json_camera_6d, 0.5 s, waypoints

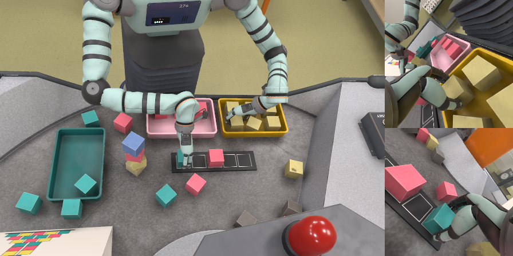R -27 101 1097, -16 52 84, 11 85 -51, 62, tips 13 2 105, 18 77 106, 3 77 105. L 171 -29 1204, -13 53 84, 98 -4 18, 45, tips 13 -11 105, 18 -69 105, 3 -69 105. Base. Camera 1031, 13 -53 -84
{"right": {"position": [-0.027, 0.101, 1.097], "rotation": [0.981, -0.012, 0.191, 0.110, 0.853, -0.511], "gripper": 0.062, "thumb": [0.013, 0.002, 0.105], "index": [0.018, 0.077, 0.106], "middle": [0.003, 0.077, 0.105]}, "left": {"position": [0.171, -0.029, 1.204], "rotation": [-0.133, -0.848, 0.513, 0.982, -0.044, 0.181], "gripper": 0.045, "thumb": [0.013, -0.011, 0.105], "index": [0.018, -0.069, 0.105], "middle": [0.003, -0.069, 0.105]}, "base": [0.000, 0.000, 0.000]}

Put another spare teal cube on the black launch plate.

{"right": {"position": [-0.044, 0.089, 0.987], "rotation": [0.889, -0.207, 0.409, 0.391, 0.807, -0.442], "gripper": 0.068, "thumb": [0.013, -0.001, 0.105], "index": [0.018, 0.079, 0.106], "middle": [0.003, 0.079, 0.105]}, "left": {"position": [0.176, -0.058, 1.149], "rotation": [-0.539, -0.748, 0.387, 0.832, -0.403, 0.381], "gripper": 0.029, "thumb": [0.014, -0.035, 0.100], "index": [0.017, -0.054, 0.103], "middle": [0.003, -0.062, 0.104]}, "base": [0.000, 0.000, 0.001]}
